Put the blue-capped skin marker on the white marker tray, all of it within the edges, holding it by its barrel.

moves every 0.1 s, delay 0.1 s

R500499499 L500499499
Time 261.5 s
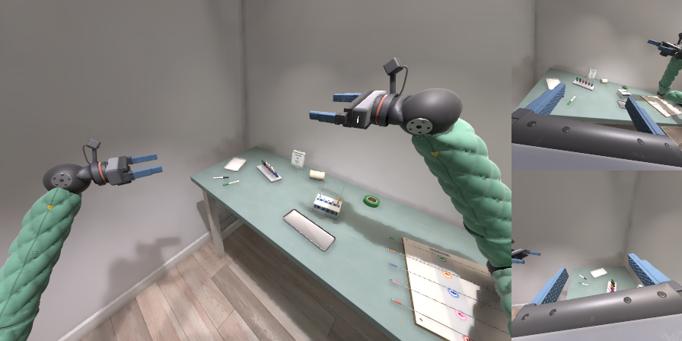C533 R549528375435510575572476565110e667610298 L420572373583507555556490417110e348653254

L506501502
L515505508500500501460
L526509515499501504460
L536513521497502507460
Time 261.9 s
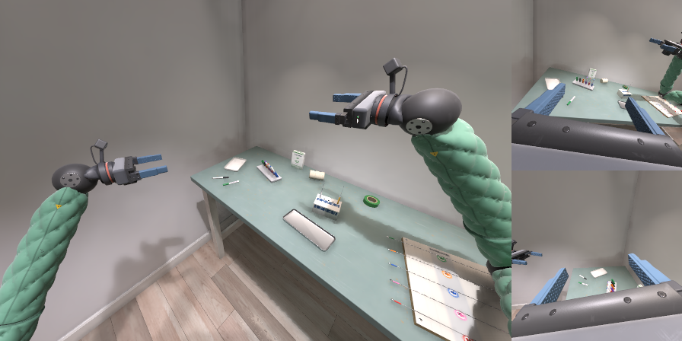C533 R549528375435510575572476565110e667610298 L425574376583508555555490417108e349654256

L541516525496502510460e502487540
R501498498 L543518526496502512460e505486545
L543517525496503513460e508485547
L543517525495503513480e512485549
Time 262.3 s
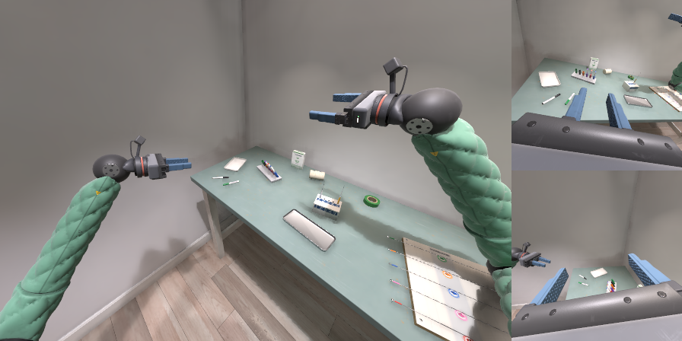C533 R549528375435510575572476565110e666610298 L443582387583524551554494416026e349649271

L542517525495502513500e516486549
L542518525495502513500e521487550
R499499499 L541516524496503512500e525489547
L541516525497503511500
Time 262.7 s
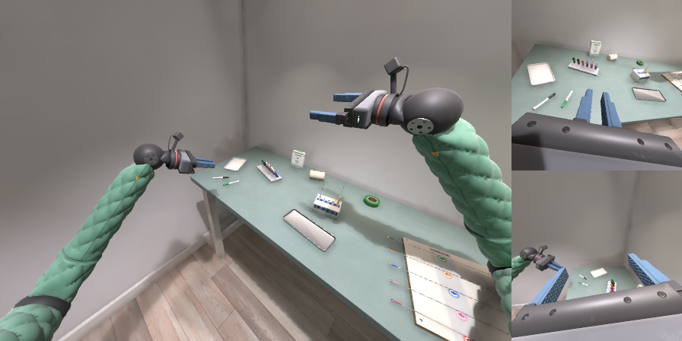C533 R549528374435510575572476565110e666610298 L461590398578543545551497414017e356643291

L541517525498502508500
L541517525499501504500
L541517524
R499498498 L541517524
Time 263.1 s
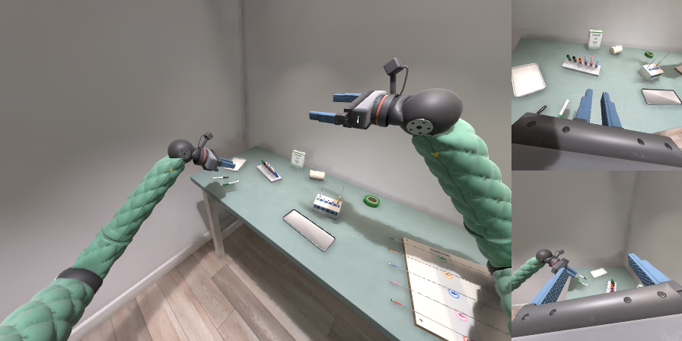C533 R549528374435510575572476565110e666610297 L482600410575551541548500412017e372641309

L540517524e539508522
L541518525e541508521
L541519524e539506519
L540519523e538504517
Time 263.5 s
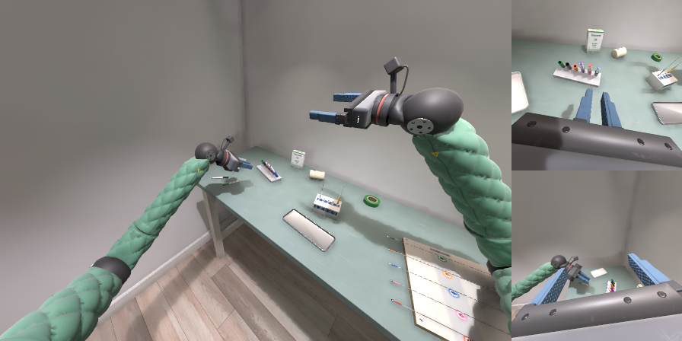C533 R549528374435510575572476565110e666610298 L498607420575552541548500412017e383643316

L534517520e533504514
L525513514e526503510
L514508508
hold
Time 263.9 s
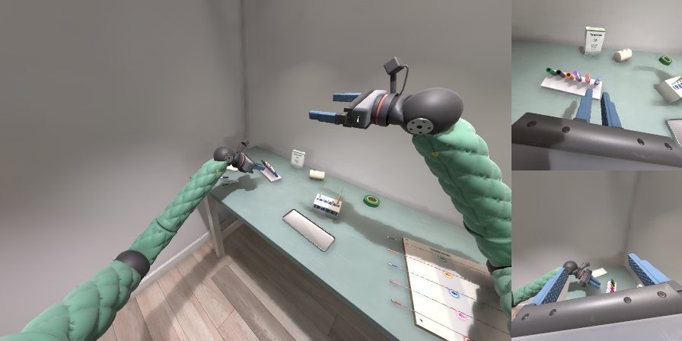C533 R548528374435510575572476565110e666610298 L512614428575551541548500412017e397645321

hold
hold
hold
hold
hold
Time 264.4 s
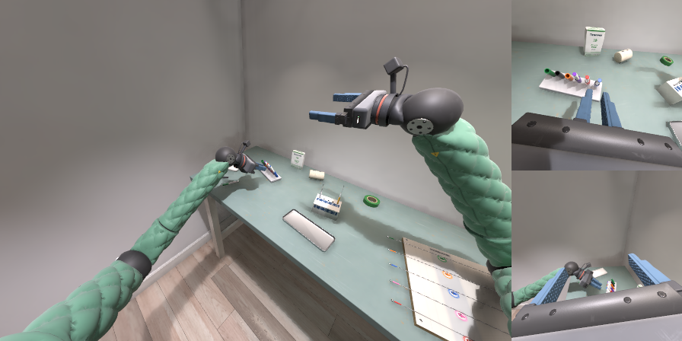C533 R548528374435510575572476565110e666610298 L512614428575551542548500413017e397645321

L498497499
hold
hold
hold
L503501500500501500500
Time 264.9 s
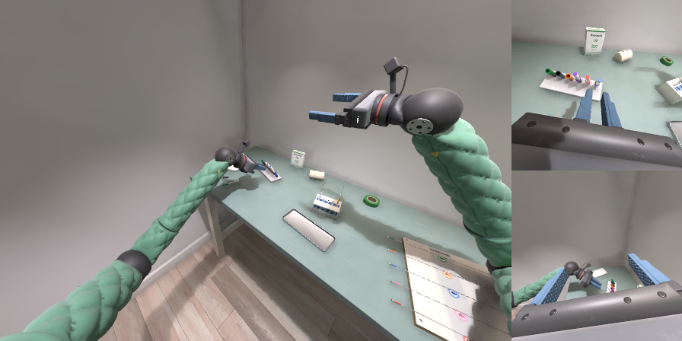C533 R548528374435510575572476565110e666610298 L511614428575551542548500413017e397645322

L507504502
L511507505500502500500
L514509507500502500500
L515509507
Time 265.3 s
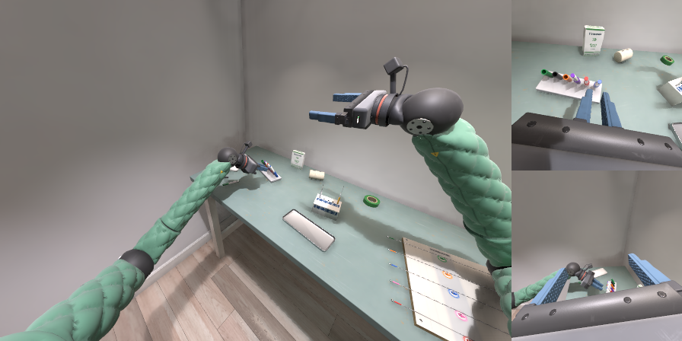C533 R548528374435510575572476565110e666610298 L515617430576552540547500412017e399645323

L515509506
L511507505
L509505504
L506503503
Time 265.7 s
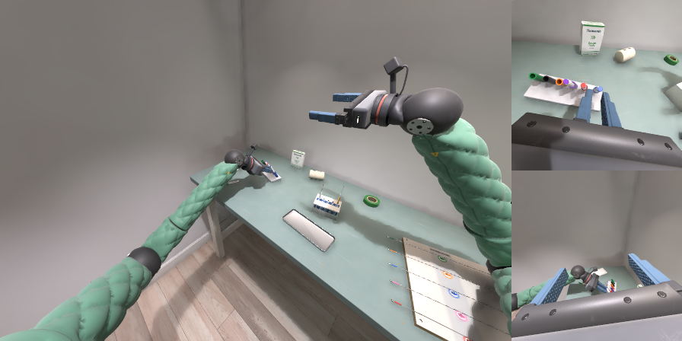C533 R548528374435510575572476565110e666610298 L521621433576552539546500411017e404645324

L504502502
hold
hold
L499498499500500500496
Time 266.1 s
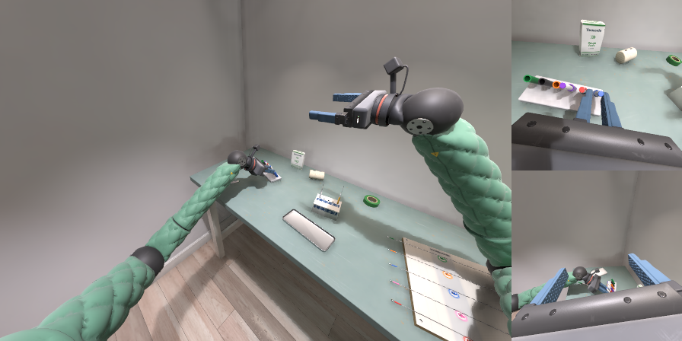C533 R548528374435510575572476565110e666610298 L523623434576552539546500411017e406645325

hold
hold
L499499499500500500497
hold
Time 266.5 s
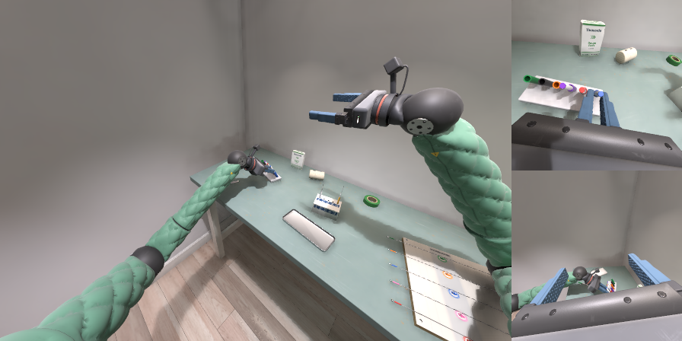C533 R548528374435510575572476565110e666610298 L523622434576552539546500411009e406645325

L499499499500500500497
hold
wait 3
L495489496
L489479494
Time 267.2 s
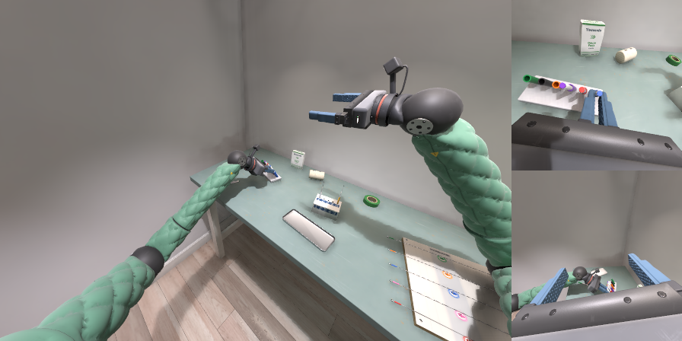C533 R548528374435510575572476565110e665610298 L523622434576552539546499411008e406645325

L485471492e493493504
L483467490e493492505
L481461489501501500500
L477457490503502502500
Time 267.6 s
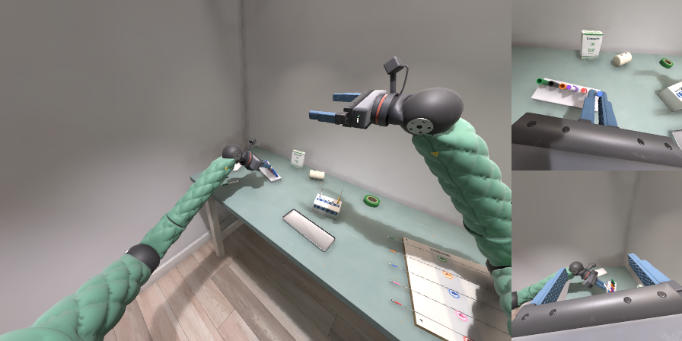C533 R548528374435510575572476565110e666610298 L518612431576552539546500411008e402642326

L473463498510504506500
L472475507518507511500
L471486516526511518500
L472495522530514522500
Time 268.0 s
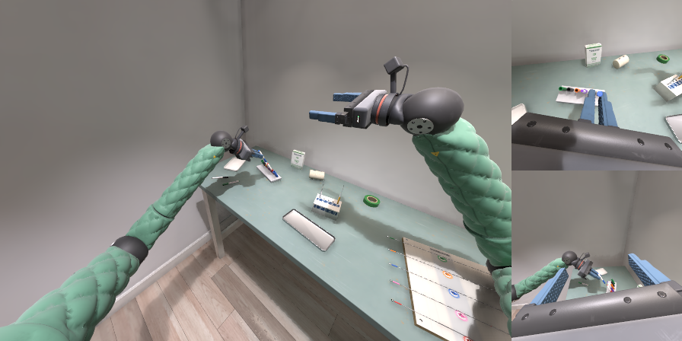C533 R548528374435510575572476565110e666610298 L505597432573553544537523410008e389631330

L473500525531516525500e481476506
L475502525530516526500
L476503524530516527500
R499498498 L477505524528516528500
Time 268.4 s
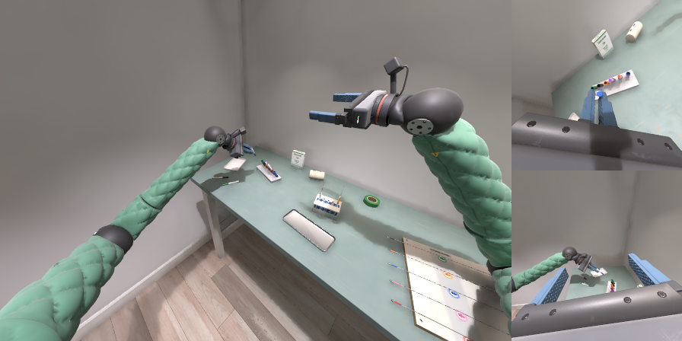C533 R549528374435510575572476565110e666610297 L496597441565556552505565424008e382623331

L477506524527516530500
L477508523525517530500
L478510522524518532500
L478511522523518533500
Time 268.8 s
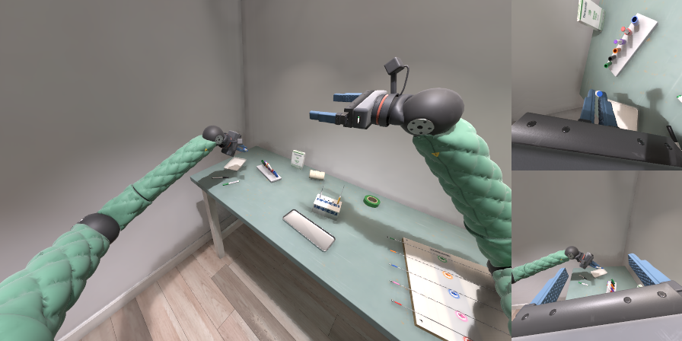C533 R549528374435510575572476565110e666610297 L486601452554559561457581460008e375611333

L480512521521518533500
L480513520519518534500
L482515519517519535500
L483519519516519534500
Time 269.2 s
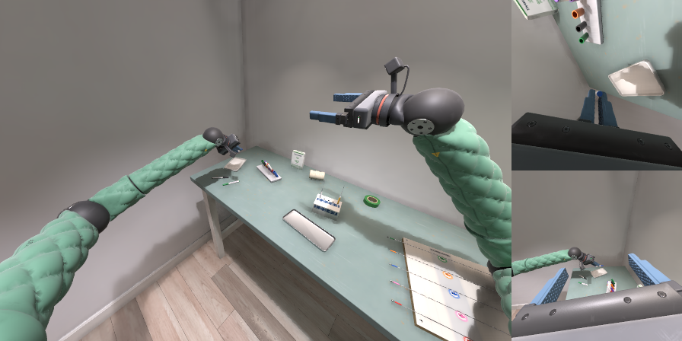C533 R549528374435510575572476565110e666610297 L477608463539562568412548506008e370598336

L482528518513518532500
L483535516510516528500
L488532511506510517500e509506504
L494528505503504507500
